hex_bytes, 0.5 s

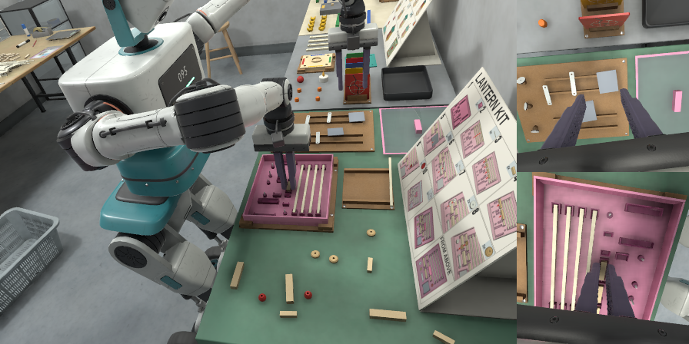R -25 621 716, 0 100 0, -98 0 21, 12. L 196 523 1012, 0 100 0, 99 0 -14, 58. Base. Camera 647, -10 62 78, 99 16 0

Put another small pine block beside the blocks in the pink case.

8207ED748800800800E598008008008008008008BA800800800
